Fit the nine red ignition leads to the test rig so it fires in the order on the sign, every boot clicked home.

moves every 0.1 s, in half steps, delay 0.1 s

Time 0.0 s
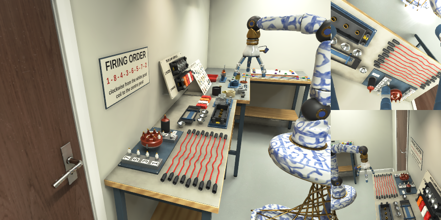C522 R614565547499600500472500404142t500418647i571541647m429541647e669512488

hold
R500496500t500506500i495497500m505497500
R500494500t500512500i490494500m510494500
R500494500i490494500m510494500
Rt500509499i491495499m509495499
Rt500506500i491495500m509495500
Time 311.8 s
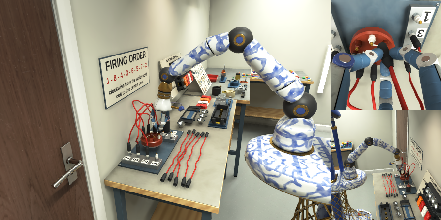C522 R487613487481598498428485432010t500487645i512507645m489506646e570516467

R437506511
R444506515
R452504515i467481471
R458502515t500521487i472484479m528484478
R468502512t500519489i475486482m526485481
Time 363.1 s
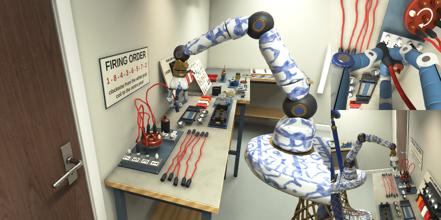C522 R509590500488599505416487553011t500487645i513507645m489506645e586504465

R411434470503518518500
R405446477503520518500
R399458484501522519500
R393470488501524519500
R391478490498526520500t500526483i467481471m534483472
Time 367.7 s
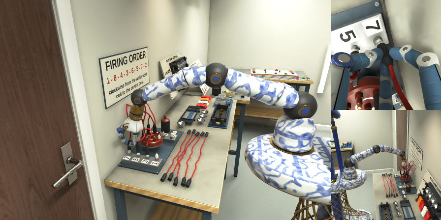C522 R453631479472595513461476589010t500487644i513507645m489506645e546547455

R498508493496498501500
hold
hold
R496516493498500499500
R494528490
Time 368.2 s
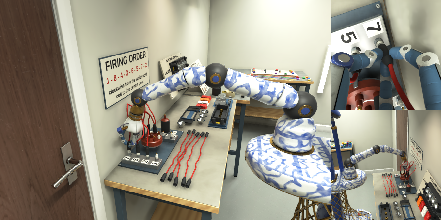C522 R453631478472595512461478589010t500487644i513507645m490506644e546548456

R496536493
R498542493t500525483m531481473
R497540495
hold
hold
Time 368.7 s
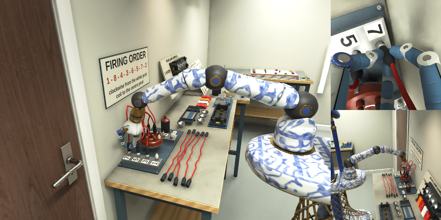C522 R453633478471595512461477589010t500489643i515506645m492508642e545550456

R497522497t500522486i466483474m527480478
R499512498t500519489i470486479m523482483
R498502499t500516491i473487482m521484486
R498494499t500515492i475488484m519485488
R498494499t500514493i476489486m518487489
Rt500514493i477490487m517487489
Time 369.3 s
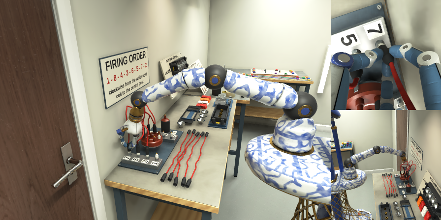C522 R453633478473596511461478589011t500487644i515505646m492508643e546549456

Rt500514493i478491487m516488489
Rt500513493i479491487m516489490
Ri479492488m515489490
Rt500508495i485495491m510492494
Rt500498499i496501497m498499499
Rt500492501i503506500m490504502
Rt500491502i504506501m489505503
Rt500492502i505506501m489505503
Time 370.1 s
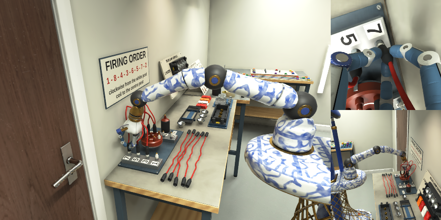C522 R452632478473596511461478589015t500484645i516507646m488508644e546549456

Rt500497501i503503501m495502502
Ri501501500m499500500
hold
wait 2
R502492501
R503480497
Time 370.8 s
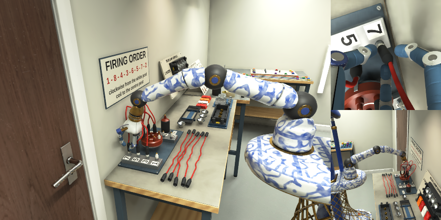C522 R453632478473596511461478589030t500477647i520512647m480512647e546549456

R502462492
R501444484
R497434472
R494428461
R493424446
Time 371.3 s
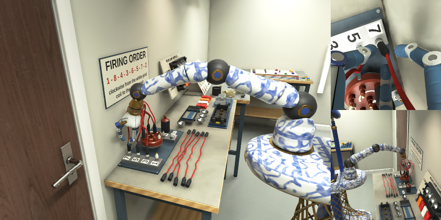C522 R453622475472595511461478589030t500477647i520512647m480511647e548543454

R490426433
R495430430
R500440434
R507454446
R507470462
